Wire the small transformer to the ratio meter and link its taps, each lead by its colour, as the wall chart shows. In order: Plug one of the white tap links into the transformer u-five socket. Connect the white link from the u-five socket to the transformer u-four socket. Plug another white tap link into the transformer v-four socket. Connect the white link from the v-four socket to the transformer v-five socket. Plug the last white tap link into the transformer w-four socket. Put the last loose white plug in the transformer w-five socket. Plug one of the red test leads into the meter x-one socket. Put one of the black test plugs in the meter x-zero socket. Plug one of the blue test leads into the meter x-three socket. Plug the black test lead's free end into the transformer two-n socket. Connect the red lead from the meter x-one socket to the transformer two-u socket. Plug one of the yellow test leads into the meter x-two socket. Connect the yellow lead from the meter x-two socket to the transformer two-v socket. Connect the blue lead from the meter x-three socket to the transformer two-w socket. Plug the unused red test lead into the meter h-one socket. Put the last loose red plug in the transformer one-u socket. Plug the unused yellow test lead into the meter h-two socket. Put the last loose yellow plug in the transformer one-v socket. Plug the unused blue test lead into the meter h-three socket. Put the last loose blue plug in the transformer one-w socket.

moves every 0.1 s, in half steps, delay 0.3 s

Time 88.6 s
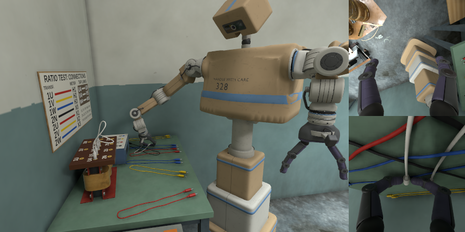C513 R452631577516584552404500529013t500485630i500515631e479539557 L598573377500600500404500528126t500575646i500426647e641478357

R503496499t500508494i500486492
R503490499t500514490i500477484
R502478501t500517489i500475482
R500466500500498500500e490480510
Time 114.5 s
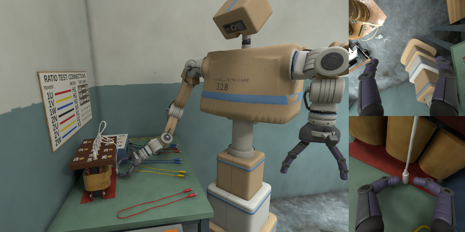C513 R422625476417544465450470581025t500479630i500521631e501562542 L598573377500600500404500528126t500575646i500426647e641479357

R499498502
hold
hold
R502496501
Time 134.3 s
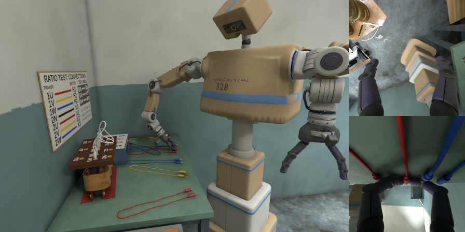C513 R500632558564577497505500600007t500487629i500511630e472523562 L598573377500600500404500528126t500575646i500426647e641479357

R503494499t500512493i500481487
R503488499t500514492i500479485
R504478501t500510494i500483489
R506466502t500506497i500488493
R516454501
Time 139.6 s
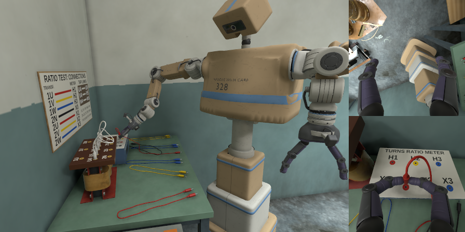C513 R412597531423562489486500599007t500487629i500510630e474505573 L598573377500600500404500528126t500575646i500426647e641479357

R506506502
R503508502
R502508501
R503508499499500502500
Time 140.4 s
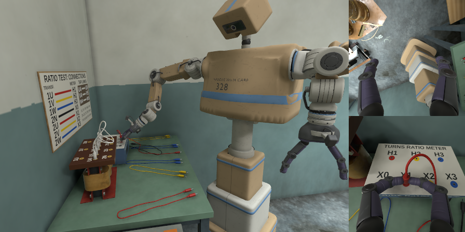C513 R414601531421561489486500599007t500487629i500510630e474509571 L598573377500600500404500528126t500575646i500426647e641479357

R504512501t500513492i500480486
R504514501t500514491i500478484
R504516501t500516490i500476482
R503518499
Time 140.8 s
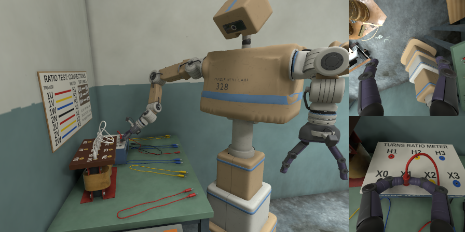C513 R414603531421560489486500599007t500487629i500511630e473511570 L598573377500600500404500528126t500575646i500426647e641479357

R504518501
R502498501500500500500
hold
hold
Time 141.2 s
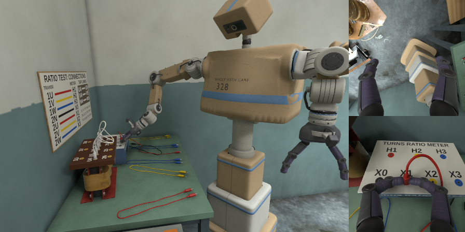C513 R414604531421560489486500599007t500487629i500511630e473512569 L599573377500600501404500528126t500575646i500426647e641478357

hold
hold
R499494502
hold
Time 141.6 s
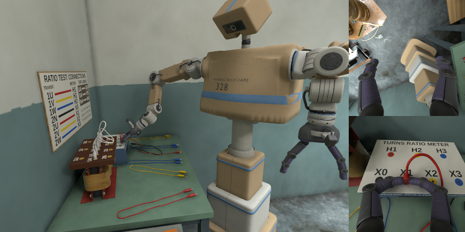C513 R414604531421560489486500599007t500487629i500511630e473512569 L598573377500600500404500528126t500575646i500426647e641479357

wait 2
R499498502
R499502502
R499506502
R499510502
R499514502
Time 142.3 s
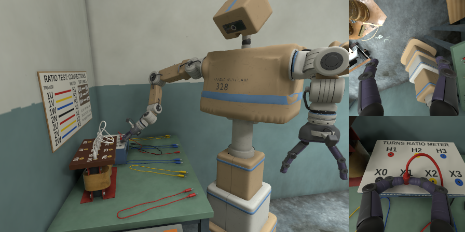C513 R414604531421560489486500599007t500487629i500511630e473512569 L598573377500600500404500528126t500575646i500426647e641478357

R499516502
R499500502500500500500
hold
hold
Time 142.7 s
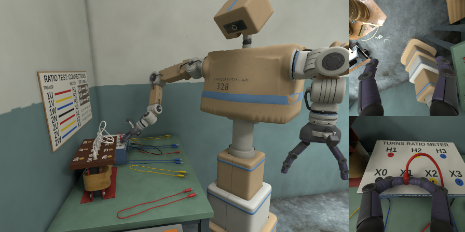C513 R414604531420559489487500599007t500487629i500511630e473513568 L599573377500600501404500528126t500575646i500426647e641479357

hold
hold
R502498501
hold
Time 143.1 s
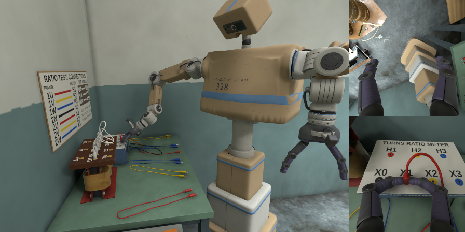C513 R414604531420560489487500599007t500487629i500511630e473513569 L598573377500600500404500528126t500575646i500426647e641479357

hold
hold
hold
R502496501
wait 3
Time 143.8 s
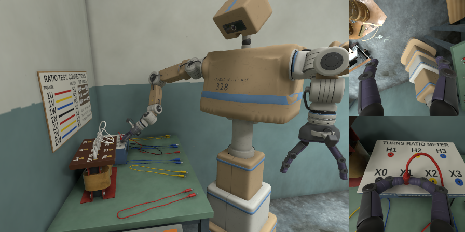C513 R414604531420560489487500599007t500487629i500511630e473513569 L598573377500600500404500528126t500575646i500426647e641479357

Rt500511493i500483489
Rt500503499i500495498
Rt500498500i500501500
Rt500496500i500504500
Rt500493500i500508500
Rt500491500i500510500
R503498499t500495500i500507500
Rt500499500i500503500
hold
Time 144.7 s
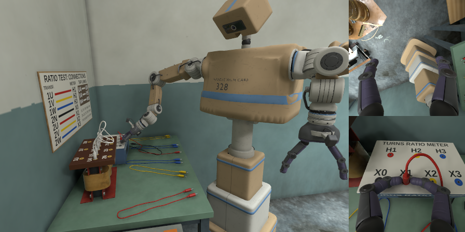C513 R414604531420559489487500599018t500481630i500516630e473512569 L598573377500600500404500528126t500575646i500426647e641479357

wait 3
R504496501
R506494502
R509488504
R519476504
R528464505
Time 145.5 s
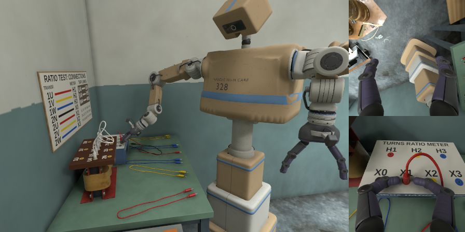C513 R414604531420559489487501599025t500479630i500521630e473513569 L598573377500600500404500528126t500575646i500426647e641479357

R534450507497502501500
R533446508494506498500
R525452513489510498500
R516464519481518496500
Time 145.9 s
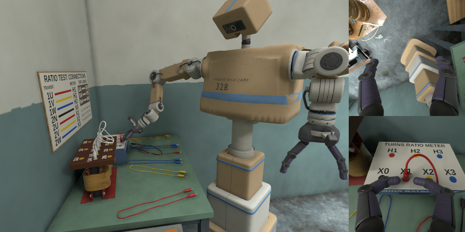C513 R417600532420560489487500599025t500479630i500521630e474509571 L598573377500600500404500528126t500575646i500426647e641479357

R507484525472526495500
R502498528467534495500
R500506532465536495500
R501510534462538496500
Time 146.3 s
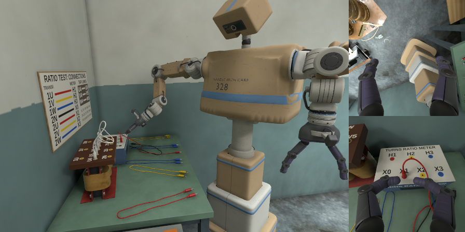C513 R423591535421560491495509599025t500479630i500521630e477501576 L598573377500600500404500528126t500575646i500426647e641478357

R501510534462538496500
R502510533462538496500
R503512534462540496500
R503512534463540497500
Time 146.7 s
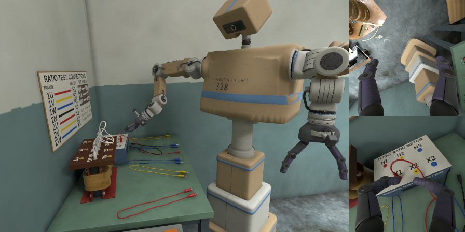C513 R422592542422562496524537590025t500479630i500521630e478499577 L598573377500600500404500528126t500575646i500426647e641479357

R503510534462540498500
R505510532462538498500
R505510532462538498500
R505510532465540498500
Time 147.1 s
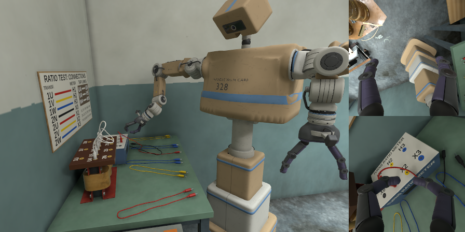C513 R422595548423563500546556569025t500479630i500521630e478499577 L598573377500600500404500528126t500575646i500426647e641479357

R506510533464540499500
R506510533462540498500
R507510532464540499500
R507510532464540499500
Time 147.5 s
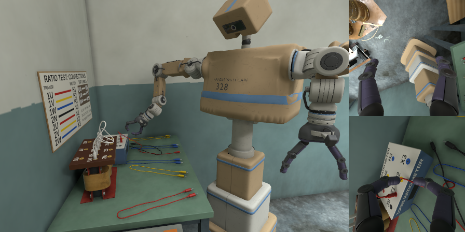C513 R423598555424565504562570536025t500479630i500521630e478499577 L598573377500600500404500528126t500575646i500426647e641479357

R508510530463540501500
R507510532463540501500
R507510529466540501500
R507510529466540501500
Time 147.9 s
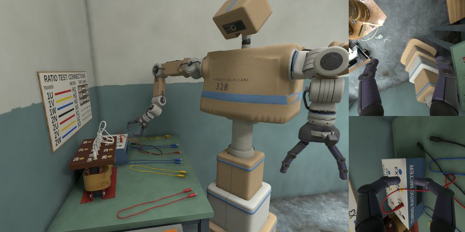C513 R424601562426567508567574497025t500479630i500521630e478499577 L598573377500600500404500528126t500575646i500426647e641479357

R505512528464540502500
R504514527464540502500
R500514524464540502500
R499516523464540502500
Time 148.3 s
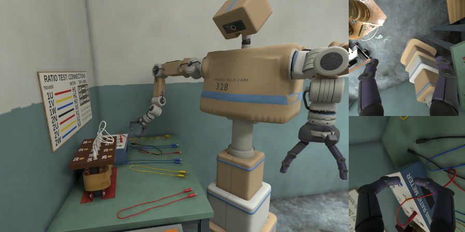C513 R425604569429569512560569459025t500479630i500521630e478499577 L598573377500600500404500528126t500575646i500426647e641479357

R500516524466542503500
R500516524466542503500
R499516523465542505500
R500516522465542505500
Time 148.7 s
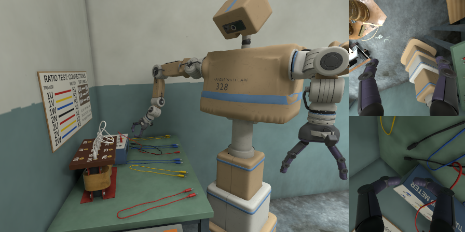C513 R424608574431571514541554427025t500479630i500521630e478501577 L598573377500600500404500528126t500575646i500426647e641479357

R500516522466542503500
R501518520466542503500
R500520517468542505500
R500520514471538504500
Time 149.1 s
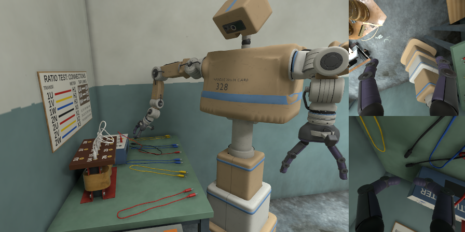C513 R424612579434573516514533407025t500479630i500521630e477504576 L598573377500600500404500528126t500575646i500426647e641479357

R500516510474532502500
R502510508482524502500
R503504507489516502500
R503502502494508501500
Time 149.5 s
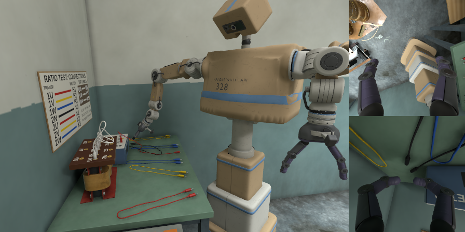C513 R423617583437575518484510402025t500479630i500521630e476507574 L598573377500600500404500528126t500575646i500426647e641479357

R502498501
hold
R502496501500500500500
hold
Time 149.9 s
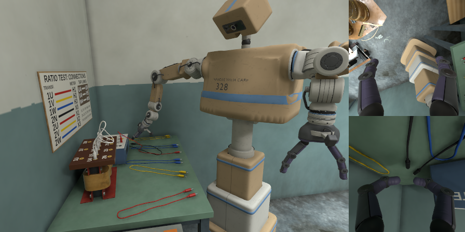C513 R423620585438576518472500404025t500479630i500521630e476509573 L598573377500600500404500528126t500575646i500426647e641479357

hold
R498504499500498500500
R493514500500496500500
R486526503500494500500e490534479
R483536503500494500500
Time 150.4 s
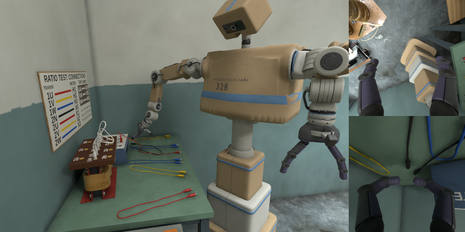C513 R423620585438577518471500404025t500479630i500521630e476509573 L598573377500600500404500528126t500575646i500426647e641479357

R483534500500494500500
R495528504
R499520502502498501500
R500514500
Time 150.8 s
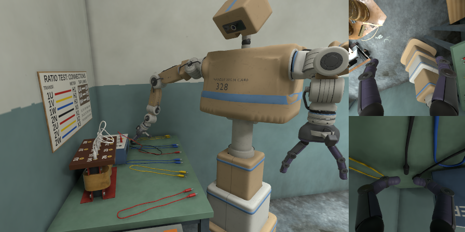C513 R419627585438577515476500403025t500479630i500521630e475516570 L598573377500600500404500528126t500575646i500426647e641478357

R500508500
hold
R503498499
hold
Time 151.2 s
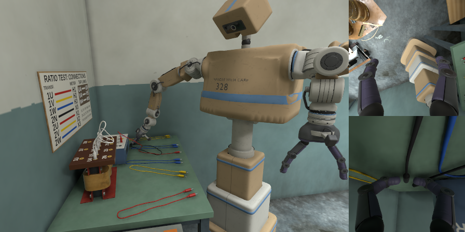C513 R418631585438577515477500403025t500479630i500521630e475522567 L598573377500600500404500528126t500575646i500426647e641479357

hold
R506500499t500506500i500495500
R510500500
hold
Rt500502501i500496501
Rt500502501i500496501
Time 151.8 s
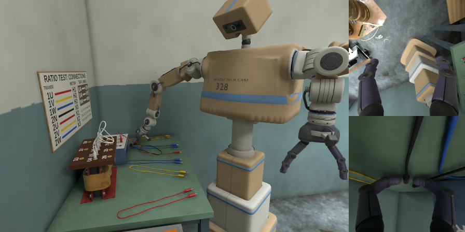C513 R419632585437577515477500403020t500482629i500518630e475523566 L598573377500600500404500528126t500575646i500426647e641478357

Ri500496501
Rt500503500i500495500
Rt500499500i500499500
R501494498t500505497i500491495
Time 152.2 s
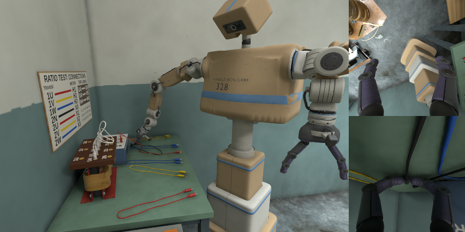C513 R419632585437577515477500403012t500486630i500514630e475523567 L598573377500600500404500528126t500575646i500426647e641478357

R503484499t500511493i500482488
R503468499t500514491i500479485
R507454497497498501500t500510494i500485490
R515436493497492501500t500507496i500488494
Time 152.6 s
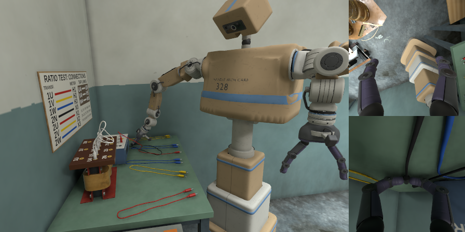C513 R419631585438577515477500403008t500487629i500511630e475522567 L598573377500600500404500528126t500575646i500426647e641479357

R523420487496484499500t500508496i500487493
R536408483495478497500t500510495i500484491
R545400477492472497500t500512493i500482488
R551396467491466499500t500513492i500480486
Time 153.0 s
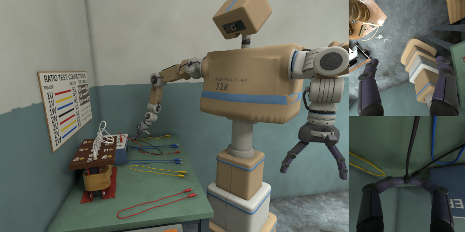C513 R421621584437577512480499402007t500487629i500511630e475513571 L598573377500600500404500528126t500575646i500426647e641479357

R554396460491462499500t500515490i500477484
R551398450493460503500t500516489i500475482e549410521
R550402445495460504500i500475481e549418514
R550408437495460507500t500517489i500474481
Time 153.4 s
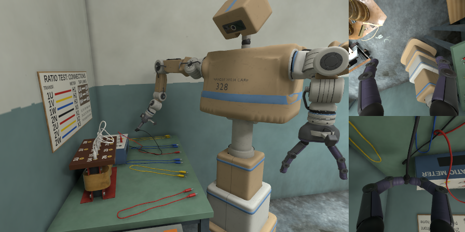C513 R431600578438578496501495400007t500487630i500511630e482492580 L598573377500600500404500528126t500575646i500426647e641479357

R548412431497458508500t500517488
R542422425498456511500
R536432420498454513500
R531444417500452514500
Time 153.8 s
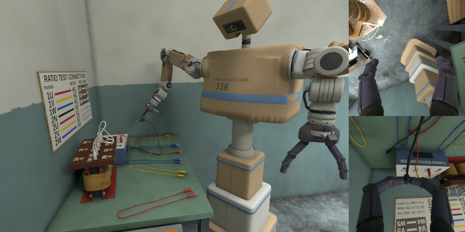C513 R441580565439576477529493404007t500488630i500511631e492474583 L598573377500600500404500528126t500575646i500426647e641478357

R524456415501452516500
R516470424506452519500
R504482437511456522500
R493496457517460524500
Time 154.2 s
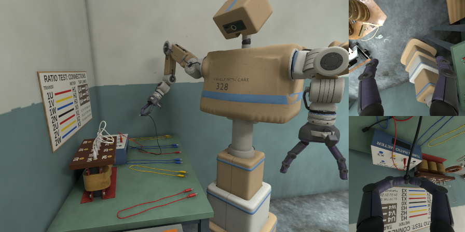C513 R448567548443571458558498419007t500488630i500511631e497464582 L598573377500600500404500528126t500575646i500426647e641478357

R486504474523464526500
R481510485530470528500
R478512490531472529500
R477514491534472528500t500515490i500476482
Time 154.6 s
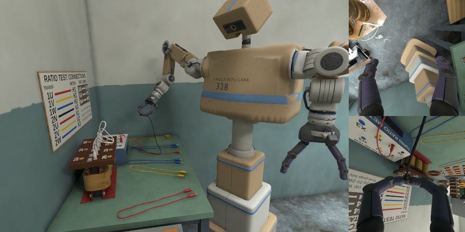C513 R448565535447567448579517442007t500488630i500511631e496464581 L598573377500600500404500528126t500575646i500426647e641478357

R478512492534472528500t500517489i500474480
R481510492535474527500t500516490i500475482
R482510490535474527500t500516489i500475481
R481508489535474527500
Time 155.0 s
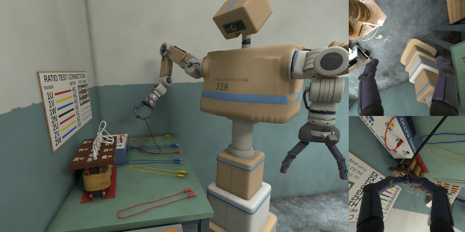C513 R442569533443567453582549471007t500488630i500511631e491468580 L598573377500600500404500528126t500575646i500426647e641478357

R481508489538472526500t500513491i500479485
R481506489538472526500t500512492i500480486
R484506489536474525500t500510493i500482488
R482504488539474524500t500509494i500484490
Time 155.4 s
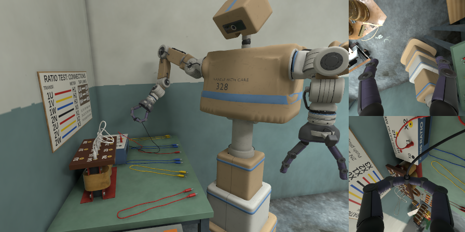C513 R437571531439568459574568502007t500488630i500511631e488472580 L598573377500600500404500528126t500575646i500426647e641478357

R482504488540474523500t500508495i500486491
R482502488540474523500
R482502488540474523500i500485490
R482502488539474522500
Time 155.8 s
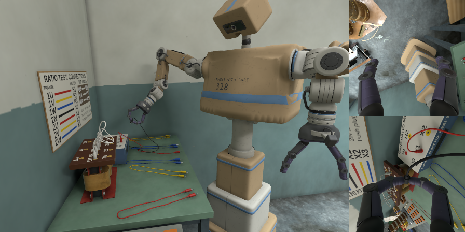C513 R433573528435567465560574531007t500488630i500511631e486475579 L598573377500600500404500528126t500575646i500426647e641478357

R483502486540474520500i500486491
R482502488542476519500
R483502486542476519500
R483502486542476519500
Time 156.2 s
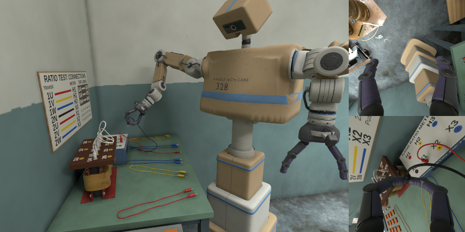C513 R428574526431566471539568562007t500488630i500511631e483479578 L598573377500600500404500528126t500575646i500426647e641478357

R483504486542476517500t500509494i500484489
R483512486543476515500t500511493i500481487
R486520485544476513500t500513492i500479485
R489528488544478511500t500515490i500476483
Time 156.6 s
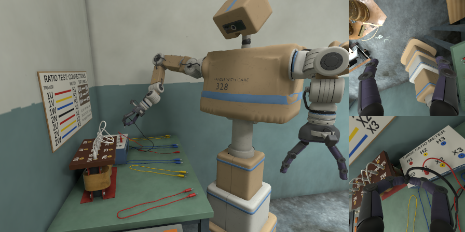C513 R424575523426564478517549586007t500488630i500511631e480485577 L598573377500600500404500528126t500575646i500426647e641478357

R489536488542480507500t500517489i500474481
R487540487535482505500t500518488i500473480
R487540487527486504500i500473479
R485538490518492502500t500516489i500474481
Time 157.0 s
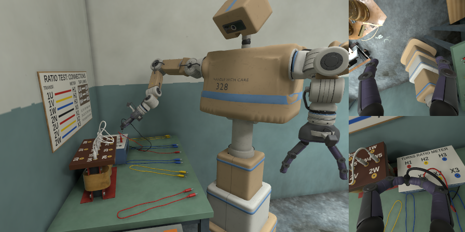C513 R420582520424563487496515599007t500488630i500511631e476497574 L598573377500600500404500528126t500575646i500426647e641478357

R484534491t500515490i500476483
R486526493503500502500t500511493i500481488
R492518494502500501500i500482489
R495512497t500509494i500485491
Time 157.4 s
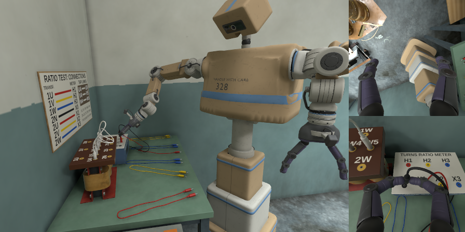C513 R416590517423564491489501599007t500488630i500511631e474505572 L598573377500600500404500528126t500575646i500426647e641478357

R498504499
hold
R503498499
hold
